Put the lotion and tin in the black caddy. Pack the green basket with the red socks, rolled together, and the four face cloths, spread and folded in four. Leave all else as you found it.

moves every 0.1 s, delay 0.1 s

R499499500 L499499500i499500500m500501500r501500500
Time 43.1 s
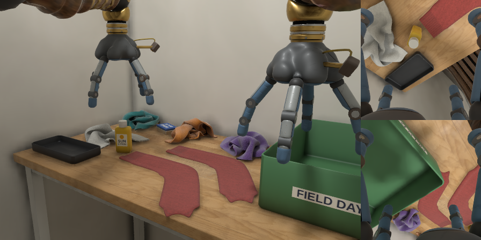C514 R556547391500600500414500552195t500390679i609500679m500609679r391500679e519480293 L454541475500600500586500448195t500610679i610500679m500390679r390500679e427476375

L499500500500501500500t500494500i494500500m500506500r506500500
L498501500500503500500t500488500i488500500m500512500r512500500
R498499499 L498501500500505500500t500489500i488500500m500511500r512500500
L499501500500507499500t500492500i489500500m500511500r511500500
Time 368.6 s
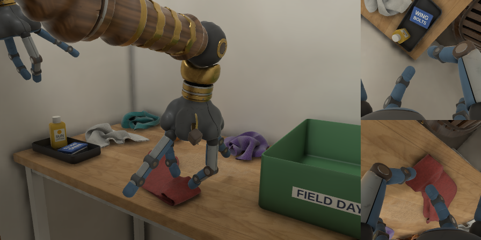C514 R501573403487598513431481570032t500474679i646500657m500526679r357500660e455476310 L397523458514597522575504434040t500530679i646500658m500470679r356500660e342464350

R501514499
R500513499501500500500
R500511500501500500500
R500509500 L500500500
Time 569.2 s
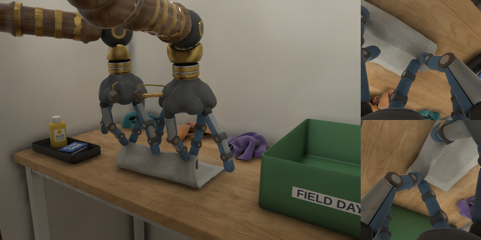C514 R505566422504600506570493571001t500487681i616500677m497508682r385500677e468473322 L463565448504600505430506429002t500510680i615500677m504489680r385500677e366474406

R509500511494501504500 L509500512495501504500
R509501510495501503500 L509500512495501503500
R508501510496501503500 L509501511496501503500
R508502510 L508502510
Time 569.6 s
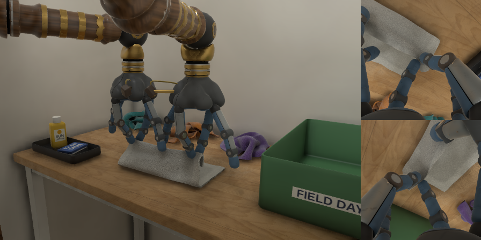C514 R509566427498600498571503570001t500487681i616500677m497508682r385500677e475475332 L468566454498600497429496430002t500511680i615500677m504489680r385500677e380475405

R508504510 L508504511
R507505509500501500500 L508505511501501500500
R507505510501501499500 L508505511
R507506510501501499500 L508506512502501499500
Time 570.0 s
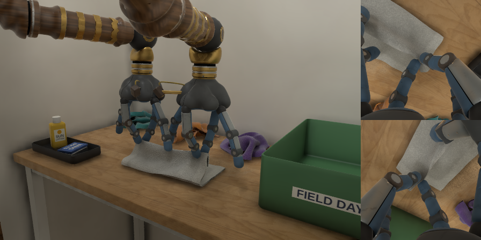C514 R512568431497600496572505569001t500487681i616500677m497508682r385500677e479475339 L471568458497600495428494431002t500511680i615500677m504489680r385500677e390474405

R507506510501501499500 L508507511
R507506509503501498500 L508506510503501498500
R506507507504501497500 L506506508504501497500
R504506506506500496500 L504507506506500496500
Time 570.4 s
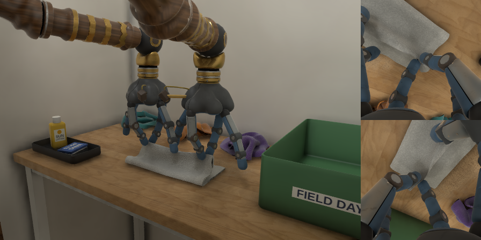C514 R515571436498600497573503568001t500487681i616500677m497508682r385500677e482475343 L475571464497600496427496432002t500511680i615500677m504489680r385500677e396473406

R503506505507500495500 L503507505507500495500
R503507504507500495500 L503507504507500495500
R502508503506500496500 L502508504506500495500
R501509501 L500508502503500498500
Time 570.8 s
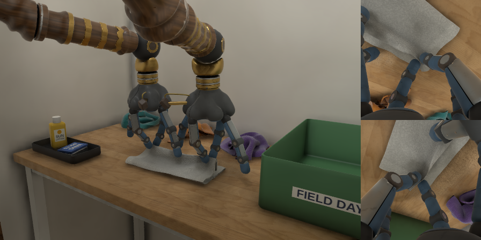C514 R518575439505600507573492568001t500487681i616500677m497508682r385500677e481475340 L478575467504600506427507432002t500510680i615500677m504489680r385500677e393474406

R499509498499500501500 L499508498499500501500
R498508497496500503500 L498508496496500502500
R497507496495500503500 L497508496496500503500
R497506496496500502500 L497506496496500503500
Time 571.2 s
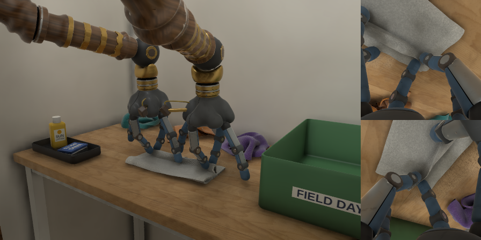C514 R518579439504600506573493568001t500487681i616500677m497508682r385500677e482475342 L478579467504600506427507432002t500510680i615500677m504489680r385500677e395474406

R497504497498500502500 L497503497497500502500
L497501498
hold
R499501498499500500500
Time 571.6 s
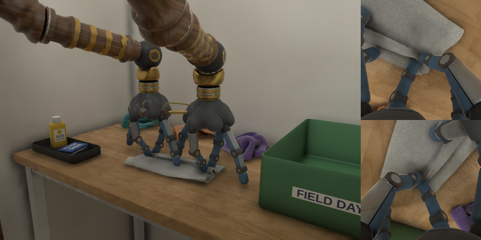C514 R517580438501600503573497568001t500487681i616500677m497508682r385500677e483475344 L477581466501600501427502432002t500510680i615500677m504489680r385500677e398473406

hold
hold
R500500500 L500500501i501500500
R501500501500499500500t500505496i508500496m503493495r492500496 L501500502499500500500t500497497i508500496m496507495r492500496
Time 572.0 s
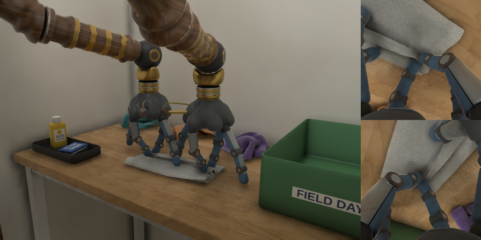C514 R517581438501600502573498568001t500487681i616500677m497508682r385500677e483475344 L477581466501600501427502432002t500510680i615500677m504489680r385500677e398473406

R502500502t500493498i519500489m503508498r481500490 L501500502499499500500t500510499i517500491m496493498r479500489
R503500503t500485500i522500486m503520500r478500487 L502499502t500518501i524500485m496484499r476500486
R502500503t500485499i516500489m503521498r484500489 L502499502t500517500i520500486m497482500r482500487
R502499503499499501500t500488499i512500491m501515499r490500492 L501499502t500513499i513500490m499487501r490500492
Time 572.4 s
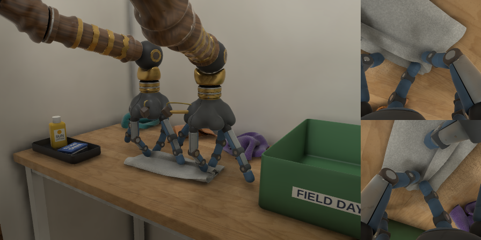C514 R518581439501600502573498568014t500481679i632500668m499514680r368500669e484475346 L478581467501600500427501432015t500519679i632500669m500484678r366500667e400473407

R501499502t500492499m500509499r491500492 L501499502t500507499i507500494m500495501r493500494
R501499502t500496500i506500496m500503500 L501499502500499501500
R501499503t500501500i504500497 L501499502t500501500i501500499
R502498503t500503500m500499500 L501498502499500500500t500497501i503500497r498500498
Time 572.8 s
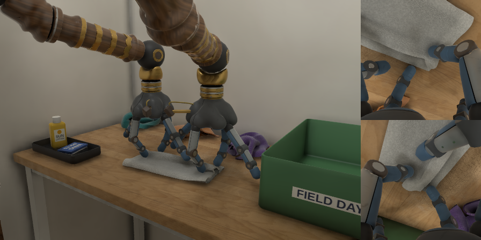C514 R519581440500600501572500569041t500468678i643500660m500529678r357500660e486474348 L479581468501600500427501431040t500532678i645500659m500472679r355500658e402472407

Rt500503500
Rt500502501 L500499499t500497500
hold
hold
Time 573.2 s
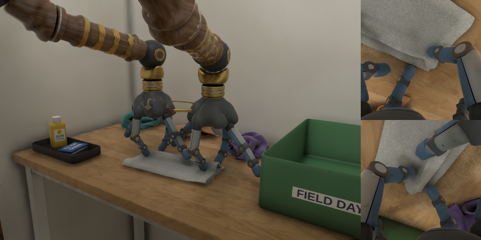C514 R520580442500600501572500569038t500471678i646500657m500529678r354500657e486474349 L479581469500600499428500431038t500529679i644500660m500472679r356500659e404472408

hold
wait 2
R500499500 L499499500
hold
R499499500
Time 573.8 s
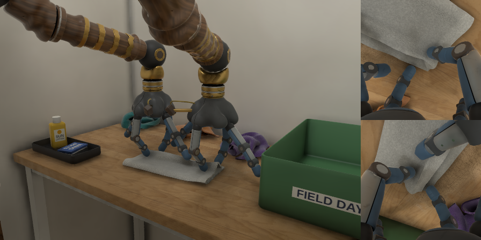C514 R520580442500600501572499569037t500472679i646500657m500528678r354500657e486474349 L479580469500600499428500431037t500528679i644500660m500472679r356500659e404472408

hold
hold
R499498499 L500495500
R499497499 L499491500
R500496499 L498487499
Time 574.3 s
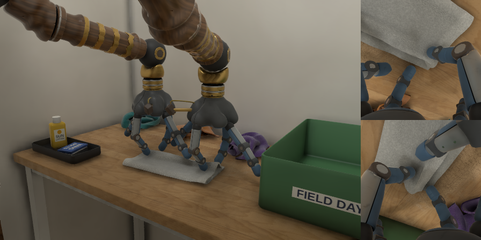C514 R520580442500600501572500569037t500472679i646500657m500528678r354500657e486474349 L479579469500600499428500431037t500528679i644500660m500472679r356500659e403472408

R500495500 L496484500
R499493500 L492482502500501500500
R499493499 L488484504500502500500
R499494499 L485486505500503500500
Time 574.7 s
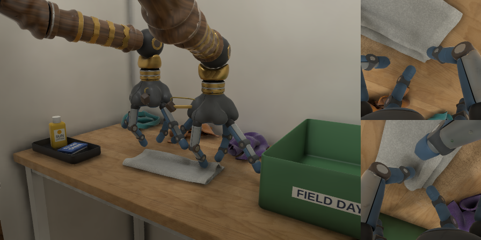C514 R520578442500600501572499569037t500472679i646500657m500528678r354500657e486474348 L477572470500600500427500432037t500528679i644500660m500472679r356500659e399473407

R499494499 L481487506500503500500
R498493499 L480488506500503500500
R498493498 L480488506500504500500
R498494498 L481488506500504500500
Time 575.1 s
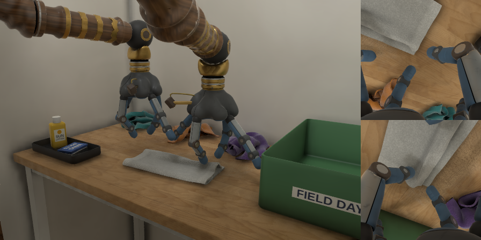C514 R520575442500600501572499569037t500472679i646500657m500528678r354500657e485475347 L469566473501600500423500436037t500528679i644500660m500472679r356500659e391474407

R498494498 L480488506500503501500
R498494498 L481488506500503500500
R498494498 L481488506500504500500
R498494498 L481487506501504500500
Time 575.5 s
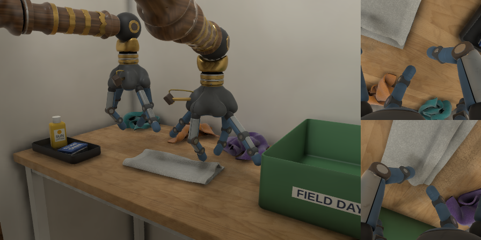C514 R519573441500600501572499569037t500472679i646500657m500528678r354500657e484475346 L460561476501600500420501440037t500528679i644500660m500472679r356500659e384475406

R498495497500501500500 L481486506501504500500
R497495497 L482486506501504499500
R497495497 L481486506502504499500e482499502
R497495496 L481486506502504500500e482499503
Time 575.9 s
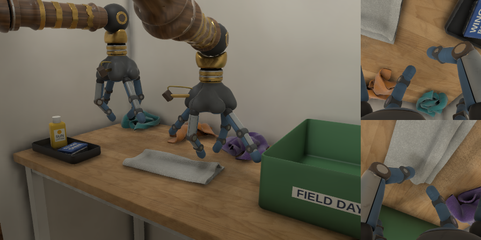C514 R518570440500600501573499568037t500472679i646500657m500528678r354500657e483475344 L452555479502600502416503445037t500528679i644500660m500472679r356500659e377475406

R497495496500501500500 L482487505501505500500
R497495496 L482487505501505499500
R497495496 L482486507502504499500
R496495496 L481486506502504499500
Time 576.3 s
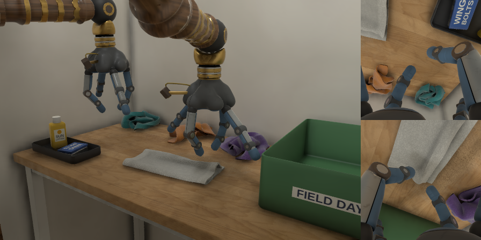C514 R517568439500600501574499568037t500472679i646500657m500528678r354500657e482475342 L444549482503600504412505452037t500528679i644500660m500472679r356500659e368474406

R496495496500501500500 L482486505501504499500
R497496496 L483487505501504500500
R498496497 L486489504501504500500
R498497498 L489492503501503500500
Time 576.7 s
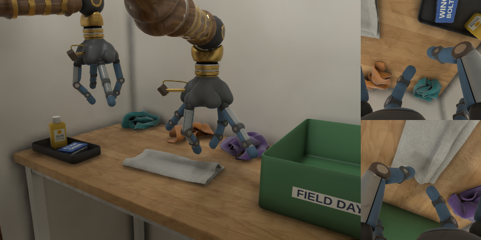C514 R515566437500600501574499567037t500472679i646500657m500528678r354500657e481475341 L437543485504600506410507458037t500528679i644500660m500472679r356500659e361473406

R499498498 L492494502
R500498498 L496496501
hold
hold
